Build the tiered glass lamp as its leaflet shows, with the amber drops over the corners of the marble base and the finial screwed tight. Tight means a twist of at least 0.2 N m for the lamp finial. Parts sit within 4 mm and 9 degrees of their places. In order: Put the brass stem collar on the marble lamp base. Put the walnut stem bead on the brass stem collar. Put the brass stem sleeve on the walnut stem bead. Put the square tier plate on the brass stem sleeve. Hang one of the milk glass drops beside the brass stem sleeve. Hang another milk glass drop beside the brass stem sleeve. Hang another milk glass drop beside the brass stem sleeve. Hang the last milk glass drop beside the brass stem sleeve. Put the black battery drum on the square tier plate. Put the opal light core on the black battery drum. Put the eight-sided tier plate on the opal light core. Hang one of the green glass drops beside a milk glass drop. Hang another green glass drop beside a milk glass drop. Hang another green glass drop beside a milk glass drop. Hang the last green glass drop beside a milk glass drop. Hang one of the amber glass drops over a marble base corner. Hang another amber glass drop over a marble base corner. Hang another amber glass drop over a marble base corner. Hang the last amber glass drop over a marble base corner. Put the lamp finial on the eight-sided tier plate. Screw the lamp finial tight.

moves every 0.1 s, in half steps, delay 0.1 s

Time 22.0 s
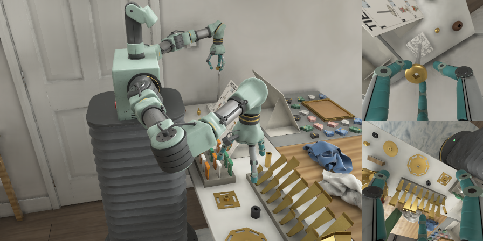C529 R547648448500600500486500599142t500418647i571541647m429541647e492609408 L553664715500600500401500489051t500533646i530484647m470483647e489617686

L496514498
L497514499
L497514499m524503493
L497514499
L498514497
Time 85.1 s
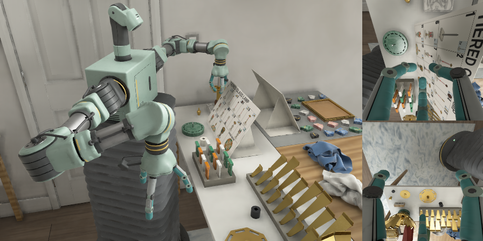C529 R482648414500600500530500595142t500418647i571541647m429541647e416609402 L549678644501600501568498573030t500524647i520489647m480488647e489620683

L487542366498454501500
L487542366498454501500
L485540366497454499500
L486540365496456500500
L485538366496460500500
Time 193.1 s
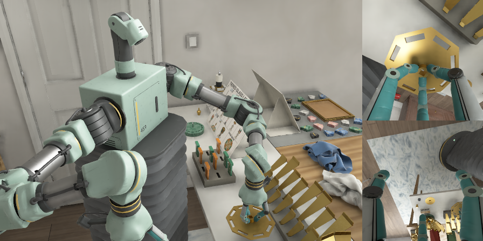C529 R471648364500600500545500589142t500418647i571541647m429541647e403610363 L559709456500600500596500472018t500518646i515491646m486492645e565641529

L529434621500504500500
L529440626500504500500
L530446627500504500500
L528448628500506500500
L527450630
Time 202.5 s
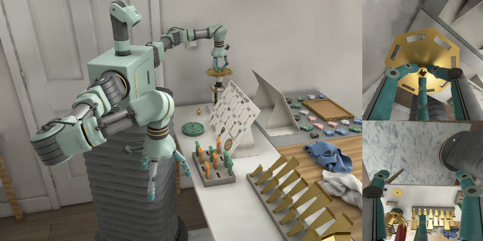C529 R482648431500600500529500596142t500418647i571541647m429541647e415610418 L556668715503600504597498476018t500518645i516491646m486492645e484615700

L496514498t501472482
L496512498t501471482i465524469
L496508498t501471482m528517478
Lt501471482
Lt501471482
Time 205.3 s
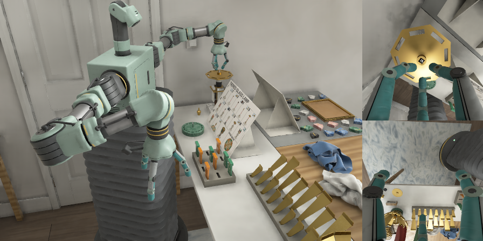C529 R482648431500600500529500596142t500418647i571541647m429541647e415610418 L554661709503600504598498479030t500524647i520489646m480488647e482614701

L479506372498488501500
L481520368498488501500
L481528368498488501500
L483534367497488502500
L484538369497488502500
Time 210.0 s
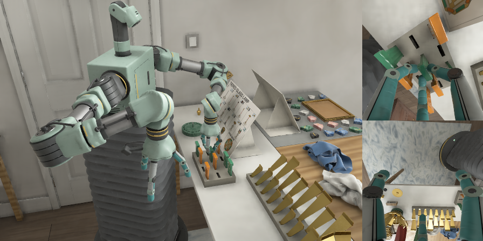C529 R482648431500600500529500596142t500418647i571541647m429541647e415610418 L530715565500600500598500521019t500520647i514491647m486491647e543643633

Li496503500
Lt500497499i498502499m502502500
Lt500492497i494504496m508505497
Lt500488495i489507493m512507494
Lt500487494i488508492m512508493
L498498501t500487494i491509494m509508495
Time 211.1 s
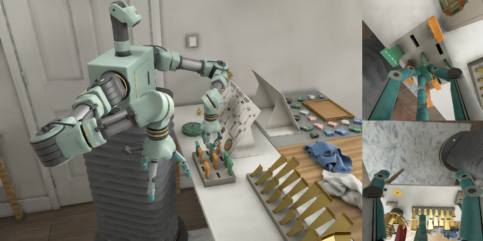C529 R482648431500600500529500596142t500418647i571541647m429541647e415610418 L530706565500600500598500521010t500519647i507493644m492493644e545636633

L504402528t500487494i497509497m503508497
L512414556502500499500
L520418584e481424587
L525422605501500497500t500486494i498510497m502508498
L528424612501500497500
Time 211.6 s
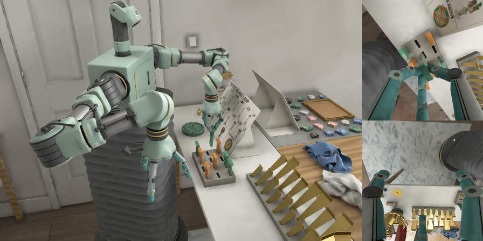C529 R482648431500600500529500596142t500418647i571541647m429541647e415610418 L533685575501600500598499521010t500520647i507494644m492494644e543621647

L529428614501500497500
L532428615502500496500
L533430614t500485493i499510497m501509497
L534434615502500496500
L534438615
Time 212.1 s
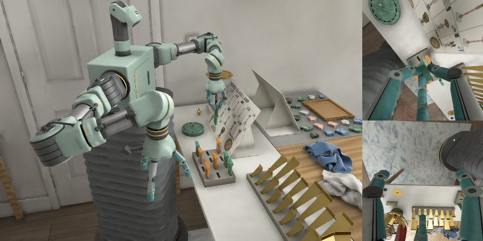C529 R482648431500600500529500596142t500418647i571541647m429541647e415610418 L540670599503600501598497521010t500520647i507495645m492494644e529610671

L535440617501498497500
L536440619501498497500
L538442620502498496500
L538444620502500496500
L538448620502500496500i499509497m500509497
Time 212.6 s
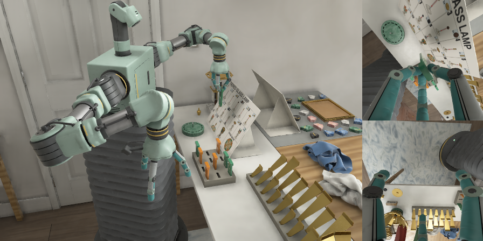C529 R482648431500600500529500596142t500418647i571541647m429541647e415610418 L548656625505600501597495522010t500520647i507495645m492494644e511607687

L538450620502500496500
L537454623
L537456623502500496500t500486494i492506495m508505495
L538458625
L538462625502500496500
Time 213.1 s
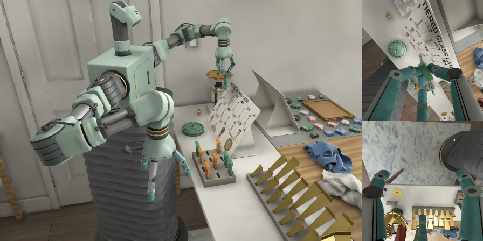C529 R482648431500600500529500596142t500418647i571541647m429541647e415610418 L557646651507600501597493522009t500520647i506494644m492494644e500608694

L536464626502500496500
L536470629
L534474630502500496500t500488494i494509494m506508495
L532482631504500495500
L528488631
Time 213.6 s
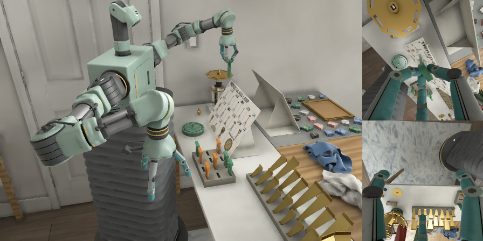C529 R482648431500600500529500596142t500418647i571541647m429541647e415610418 L565639679509600501597491522009t500519647i506493644m492494644e497608695

L523500632
L519512632502500496500
L514532628
L510546619t500487494i495508496m506507496
L508556596e515494490
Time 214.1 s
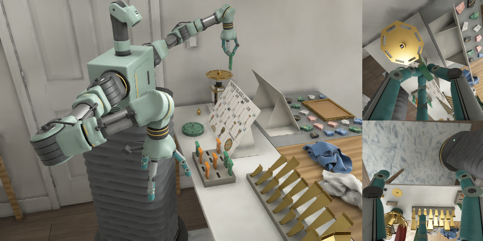C529 R482648431500600500529500596142t500418647i571541647m429541647e415610418 L570641707511599501597489522009t500520647i506494643m492494643e498608694

L506552570
L503536538
hold
hold
L497500499
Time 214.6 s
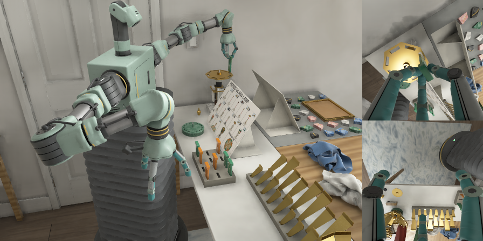C529 R482648431500600500529500596142t500418647i571541647m429541647e415610418 L571649719512599502597488522009t500520647i506494644m493494643e500608694

L497500499502498499500
L497500499
hold
Li495509496m505508496
hold
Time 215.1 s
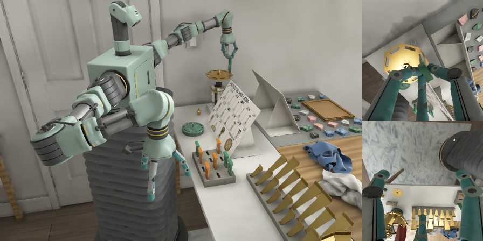C529 R482648431500600500529500596142t500418647i571541647m429541647e415610418 L571649719512599503597488523009t500520647i506494644m493494643e499608694

hold
L497498495
L496498493
hold
hold
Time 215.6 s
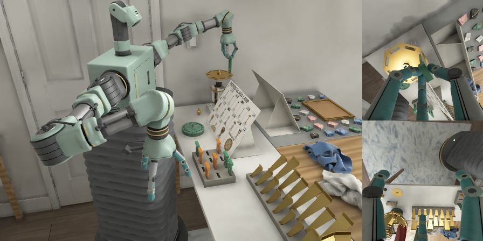C529 R482648431500600500529500596142t500418647i571541647m429541647e415610418 L571649719512599503597488523009t500520647i506494644m492494644e499608694

hold
L496500498498502501500
L497502499497504502500
L499504498495506503500
L499508498
L499510498
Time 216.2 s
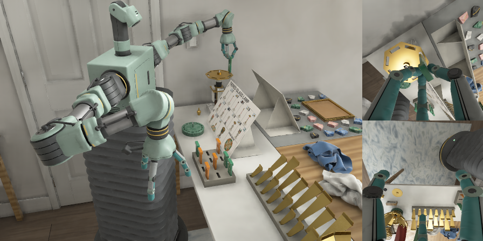C529 R482648431500600500529500596142t500418647i571541647m429541647e415610418 L571650719511599501597489521009t500520647i506494644m492494644e501607693

L497512499t500486494i496509496m504508497
L497514499
L496514498
L498514497
L496514498
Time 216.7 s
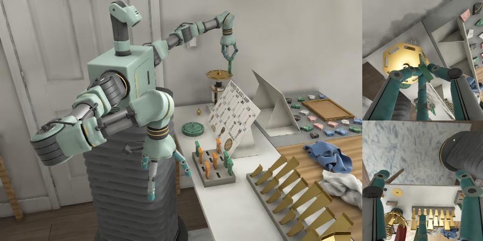C529 R482648431500600500529500596142t500418647i571541647m429541647e415610418 L571652719510599500597490520009t500520647i506494644m492494644e500608693

L497512499
L497508499
hold
hold
hold
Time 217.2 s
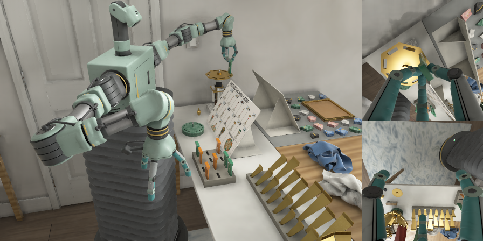C529 R482648431500600500529500596142t500418647i571541647m429541647e415610418 L571654719511599500597490520009t500520647i506494644m492494644e500609694

L496518498
L496536498
L496556498
L496564498500498500500
L496568498
L496568498t500489495i497506497m503505497
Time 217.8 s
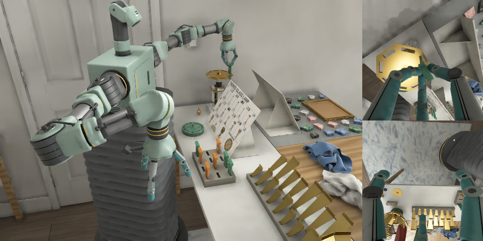C529 R482648431500600500529500596142t500418647i571541647m429541647e415610418 L571664719510599500597490521009t500520647i506494644m492494644e499612694

L498554497t500496499i499502499m501502499
L497538499t500501500i501500500m499500500
L497516499t500502500i502499500m498499500
L497500499t500503499i503498500m497499500
Lt500503499i504498500m496498500
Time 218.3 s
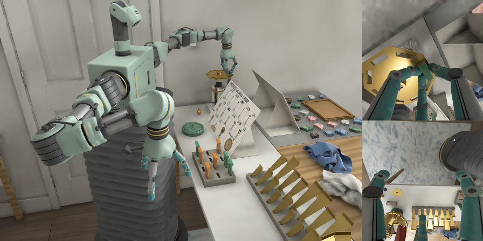C529 R482648431500600500529500596142t500418647i571541647m429541647e415610418 L571673719510599500597490521013t500523648i508493644m491493644e498613695

Lt500504499i510495501m491496501
Lt500501500i510496502m491496502
Lt500499500i508497502m492497502
Li505498502m495498502
L498496497t500498500i502499501m498499501
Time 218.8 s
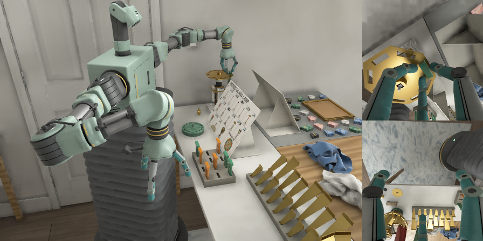C529 R482648431500600500529500596142t500418647i571541647m429541647e415610418 L571672719510599500597490521029t500525647i518489646m481489646e498613695

L498476497
L497456495
L499442487
L500440469
L501448438501496502500
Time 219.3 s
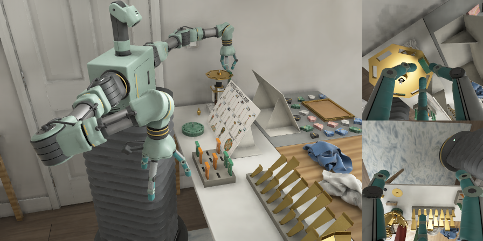C529 R482648431500600500529500596142t500418647i571541647m429541647e415610418 L571665718511599500597490521030t500524647i520488647m480489647e498612695

L502460405501492502500i501500500
L499476381501486502500
L495490367501480502500
L487502362499478503500
L483510360498478504500
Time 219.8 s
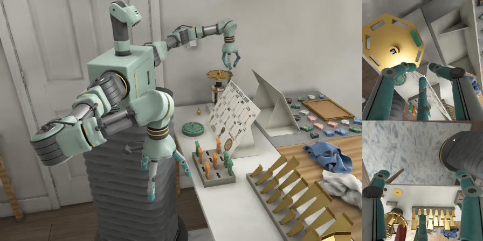C529 R482648431500600500529500596142t500418647i571541647m429541647e415610418 L571658696509600502595490529031t500524647i520488647m480489647e496612696

L479516360497478502500
L475522362497476502500
L471526363498476501500
L470530365499476503500e532490483
L467532365499476503500e538488478
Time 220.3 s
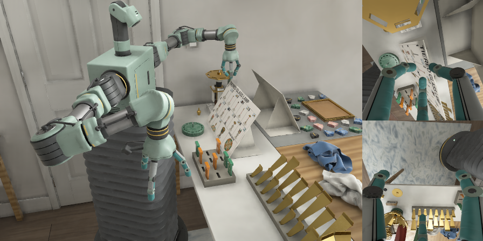C529 R482648431500600500529500596142t500418647i571541647m429541647e415609418 L567662667508600503589492545031t500524647i520488647m480489647e500612694

L468534366497476502500
L468536366497476502500
L469536368497476502500
L474538368497476502500
L477540368497476502500
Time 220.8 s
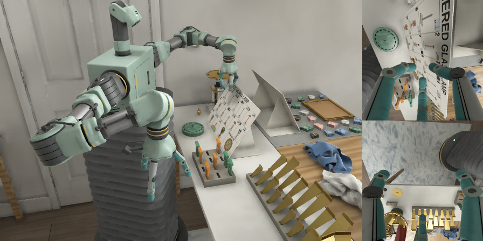C529 R482648431500600500529500596142t500418647i571541647m429541647e415609418 L561669638505600504580493560031t500524647i521488647m480489647e511611687

L480542366497476502500
L485542366498478501500e587506420
L487542366498478501500
L490542367498476501500
L490542367497476502500
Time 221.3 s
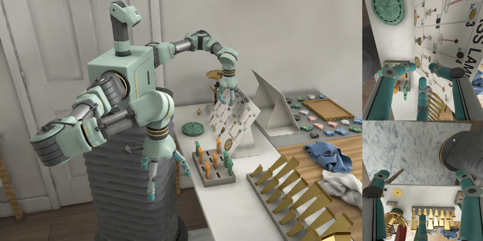C529 R482648431500600500528500596142t500418647i571541647m429541647e415610418 L558678610504600504569495572031t500524647i521488647m480489647e529614670

L493542368497476502500
L494544369497476502500
L493544368497476502500
L493544368497476502500
L493544368498478501500
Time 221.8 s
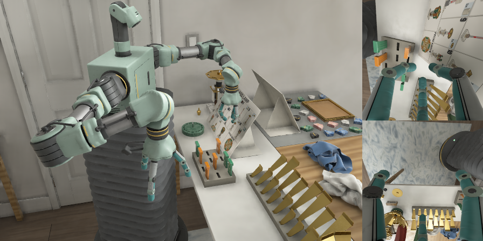C529 R482648431500600500529500596142t500418647i571541647m429541647e415610418 L556687581501600502555497584031t500524647i521488647m480489647e543622646

L491544369497478499500
L489544370497478499500
L486544372496478500500
L485542375496478500500
L486538391497480499500
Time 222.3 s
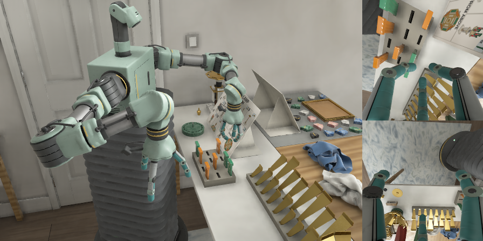C529 R482648431500600500529500596142t500418647i571541647m429541647e415610418 L554697550500600501539499592031t500524647i521488647m480489647e548631619

L486530414497484499500
L492518449
hold
hold
L499500503500500500500
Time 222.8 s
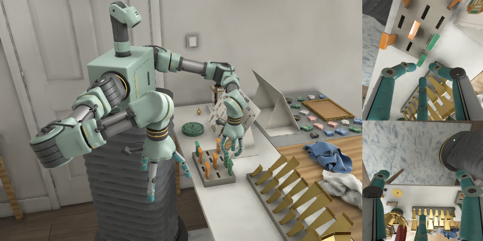C529 R482648431500600500529500596142t500418647i571541647m429541647e415610418 L553701538500600500532500595031t500524647i521488647m480489647e548635608

hold
hold
L499520503
L500538504
L499562506
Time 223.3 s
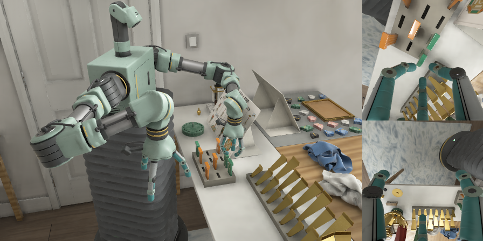C529 R482648431500600500528500596142t500418647i571541647m429541647e415610418 L553702538500600500532500595031t500524647i521488647m480489647e547637608

L499570506t500495499i496502500m503502500
L498564504499500498500t500494499i496503500m504502500
L498546504t500494500i495503500m504502500
L498524501t500495500i495503500m504502500
L499512503t500501500i499500500m504502500
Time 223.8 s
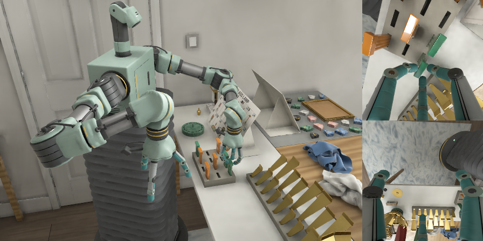C529 R482648431500600500529500596142t500418647i571541647m429541647e415610418 L553714539500600500532500595021t500518647i517490647m483490647e545644608

Lm505503500
Lm505503500
L499502503m505503499
Lt500499500i497502499m503501499
Lt500495498i492505496m507503496
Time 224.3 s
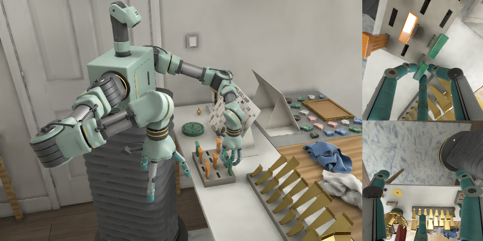C529 R482648431500600500529500596142t500418647i571541647m429541647e415610418 L553715539500600500532500595019t500519646i518490647m487494647e545644608

Lt500491496i486508493m512505493
Lt500490496i484509492m514507492
Lt500492496m513505493
Li484509492m511502495
L500500504i485509492m510499496
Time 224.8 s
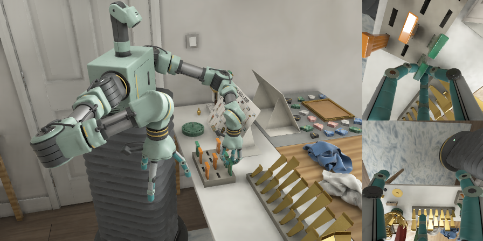C529 R482648431500600500529500596142t500418647i571541647m429541647e415610418 L553715539500600500532500595011t500513644i517491647m491500644e545644608

L501500506t500495498
hold
hold
Lm510498496
hold
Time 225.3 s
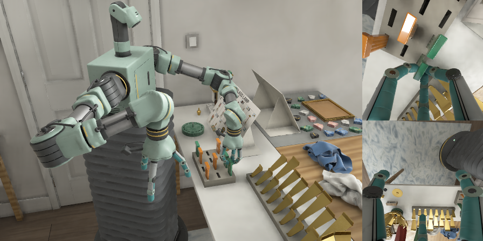C529 R482648431500600500529500596142t500418647i571541647m429541647e415610418 L553715539500600500532500595011t500513645i517491647m492499644e545644608

hold
L498480504
L498454504
L499418503i485510491m510497496
L498394501
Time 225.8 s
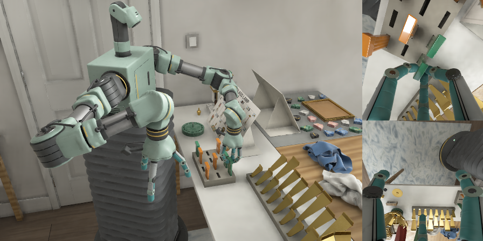C529 R482648431500600500529500596142t500418647i571541647m429541647e415610418 L553709539500600500532500595011t500513644i517491647m492499644e546640609

L499374503
L499366506499500503500
L502364511i484508492m509502495
L504370521
L507384541499500503500
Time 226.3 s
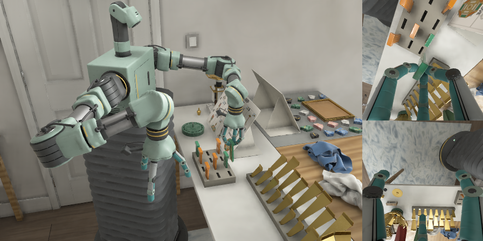C529 R482648431500600500529500596142t500418647i571541647m429541647e415610418 L554684540500600500532501595011t500513644i517491647m492499644e550622611

L508400561500500504500
L507420587499500506500i485509492
L504436608499500506500
L499454626m510500495
L494466634500500504500
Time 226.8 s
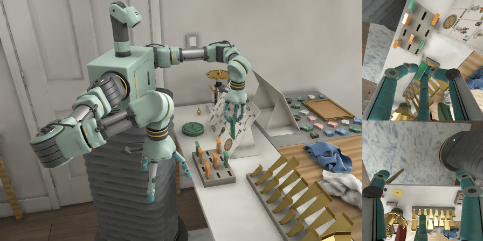C529 R482648431500600500529500596142t500418647i571541647m429541647e415610418 L555664556497600499532502595010t500513644i517491647m492500643e548611629

L489476637500500504500m510499496
L486480636500500504500i485509492
L483484635500500504500
L480486635499500506500i485510492
L477486637
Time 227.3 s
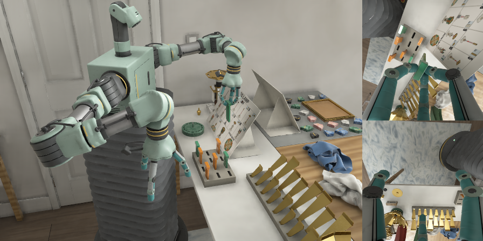C529 R482648431500600500529500596142t500418647i571541647m429541647e415610418 L553659584494600498531503595010t500513644i517491647m492500643e539609656

L476486635500500504500
L473486635500500504500
L472488633500500504500m510498496
L471488634500500504500
L471488634500500504500
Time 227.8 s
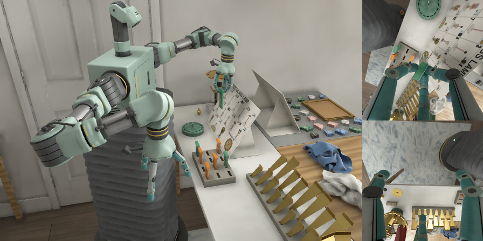C529 R482648431500600500529500596142t500418647i571541647m429541647e415610418 L548656613491600497531505595010t500513644i517491647m492500643e520608679

L469486632
L469486632
L467486632501500502500
L467486632
L467486632
